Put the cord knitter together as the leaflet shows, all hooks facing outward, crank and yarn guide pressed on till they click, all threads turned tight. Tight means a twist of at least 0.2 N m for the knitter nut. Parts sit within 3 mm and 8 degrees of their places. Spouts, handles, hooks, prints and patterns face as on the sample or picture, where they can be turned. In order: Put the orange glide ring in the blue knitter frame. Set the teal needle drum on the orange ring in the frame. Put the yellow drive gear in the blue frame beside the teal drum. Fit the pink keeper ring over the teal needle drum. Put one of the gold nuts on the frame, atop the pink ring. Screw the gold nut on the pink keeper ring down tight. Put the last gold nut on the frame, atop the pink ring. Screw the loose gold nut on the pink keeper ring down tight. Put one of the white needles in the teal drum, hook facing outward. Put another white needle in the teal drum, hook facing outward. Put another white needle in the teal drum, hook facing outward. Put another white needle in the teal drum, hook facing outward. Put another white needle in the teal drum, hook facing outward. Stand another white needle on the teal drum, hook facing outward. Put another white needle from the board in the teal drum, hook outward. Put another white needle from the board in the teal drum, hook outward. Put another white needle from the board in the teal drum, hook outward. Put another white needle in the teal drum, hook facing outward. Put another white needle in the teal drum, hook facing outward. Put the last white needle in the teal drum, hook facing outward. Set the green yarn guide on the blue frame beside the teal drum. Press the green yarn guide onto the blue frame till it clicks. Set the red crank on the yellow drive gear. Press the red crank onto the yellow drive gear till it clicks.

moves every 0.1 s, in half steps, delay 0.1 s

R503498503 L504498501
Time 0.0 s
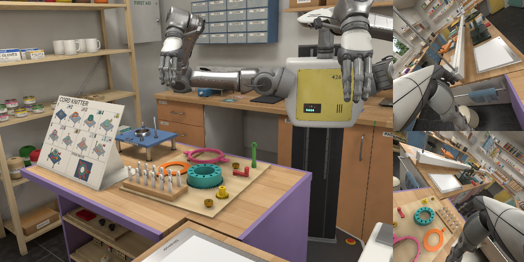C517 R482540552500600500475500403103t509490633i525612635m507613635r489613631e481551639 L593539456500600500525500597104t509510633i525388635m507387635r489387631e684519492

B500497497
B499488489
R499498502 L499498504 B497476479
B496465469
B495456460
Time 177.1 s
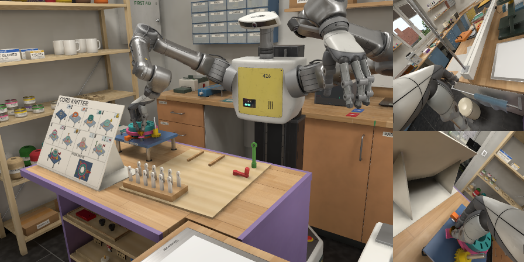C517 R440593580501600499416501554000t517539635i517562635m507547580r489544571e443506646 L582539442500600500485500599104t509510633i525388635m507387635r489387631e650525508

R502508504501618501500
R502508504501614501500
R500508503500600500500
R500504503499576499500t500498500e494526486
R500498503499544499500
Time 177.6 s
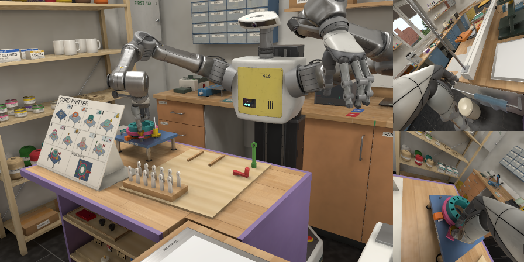C517 R440593581499600500498500600000t517539634i517563636m507547580r489544571e442514634 L582539442500600500485500599104t509510633i525388635m506387635r489387631e650525508

R501494501
R503494503500504500500
Rt500501500i500499500
R500496503i500498499
hold
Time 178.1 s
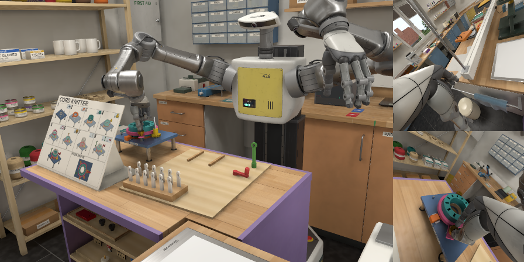C517 R440592581500600499510501599001t516538635i517565636m507547580r489544571e442514634 L582539442500600500485500599104t509510633i525388635m507387635r489387631e650525508

R500498503500494500500
R500500503500472500500
R500498503500444500500
R501498501500414500500
R501498501500394500500e508470515
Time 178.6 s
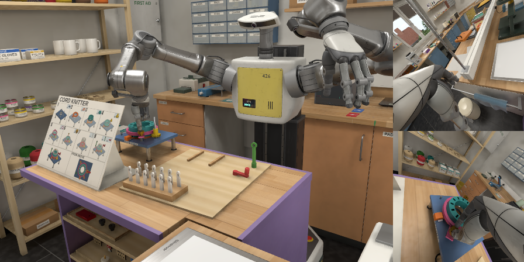C517 R440592581500600499480501598000t517538635i517563635m507547580r489544571e442513634 L582539442500600500485500599104t509510633i525388635m507387635r489387631e650525508

R500498503500386500500
R500498503500384503500
R500498503499384501500e496480567
R500498503500384500500
R500498503500384500500
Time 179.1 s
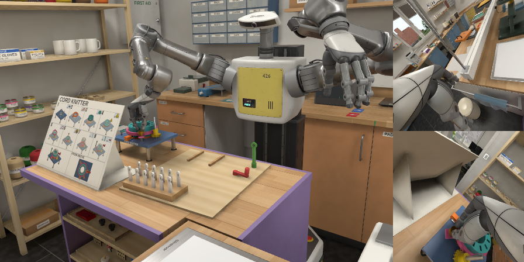C517 R440592580500600500404500530000t517538635i517563635m507547580r489544571e443506646 L582539442500600500485500599104t509510633i525388635m507387635r489387631e650525508

R500498503499384499500e486512612
R499498504499384499500
R499498504499388499500
R500500503497396497500
R500500503497406497500
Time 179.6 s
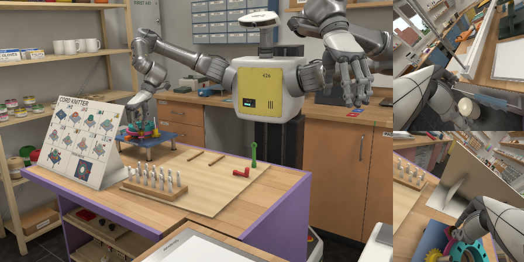C517 R440592581500600502428501431000t517538635i517563635m507547580r489544571e440510675 L582538442500600500485500599104t509510633i525388635m507387635r489387631e650525508

R499500501496426499500
R497502500496450499500e500518524
R497506500497480497500
R499508501497506497500
R503508503500536497500
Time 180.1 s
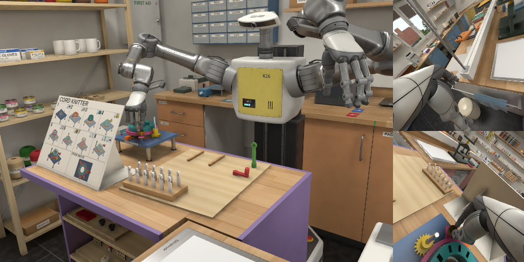C517 R439593580499600500468500405000t517538635i517563635m507547580r489544571e440516687 L582538442500600500485500599104t509510633i525388635m506387635r489387631e650525508

R503508503501566499500
R503506500500586500500
R503506500500604500500i500499500e499464404
R501506499500614500500t500499500
R501506499501618501500t500499500e509470364
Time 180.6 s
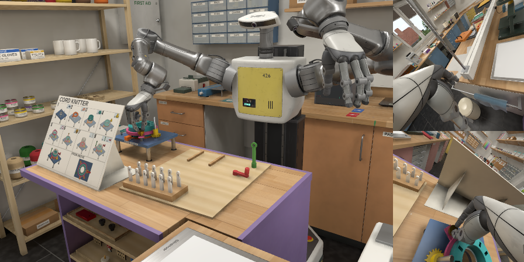C517 R439593581501600500414501450000t517539634i517563635m507547580r489544571e440510675 L582538442500600500485500599104t509510633i525388635m507387635r489387631e650525508

R503506500503620503500
R501506501503620503500
R501506501503620503500e513510389
R500506503501620501500
R500506503501618501500
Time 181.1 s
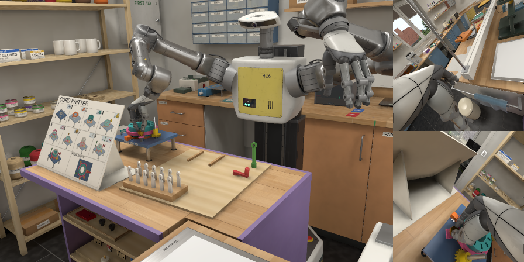C517 R440593580500600499416501554000t517538634i517563635m507547580r489544571e442506645 L582539442500600500485500599104t509510633i525388635m507387635r489387631e650525508

R502506504503618500500i500500501e502536442
R503506503501614499500
R503506503500598500500
R501504501500576500500i500501500
R501498501500542500500
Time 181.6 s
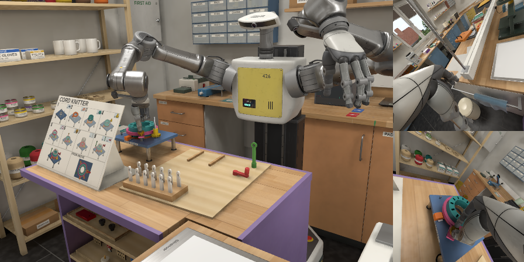C517 R440593581500600500498500600000t517538634i517562636m507547580r489544571e442514634 L582539442500600500485500599104t509510633i525388635m506387635r489387631e650525508

R501492501500516500500
hold
hold
hold
hold
R500500503500476500500
